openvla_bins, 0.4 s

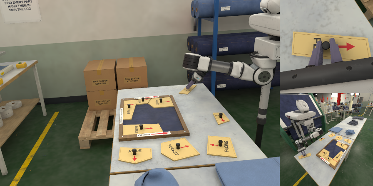R 337 -43 1782, -55 71 44, 24 -36 90, 16. Base. Camera 647, -7 -93 -36

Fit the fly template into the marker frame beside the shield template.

110 103 94 129 141 133 1 128 128 128
